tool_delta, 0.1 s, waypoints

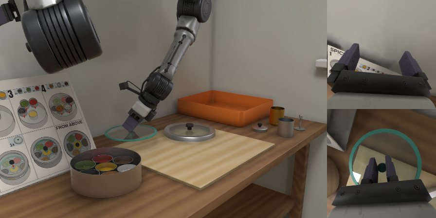R -116 351 1128, -58 81 11, 20 0 98, 20. L -389 -11 932, -84 27 47, 46 -12 88, 94. Base. Camera 429, 0 25 97, 100 0 0

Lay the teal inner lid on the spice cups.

R515486473500500500490 L500500500500500500500 B500500500
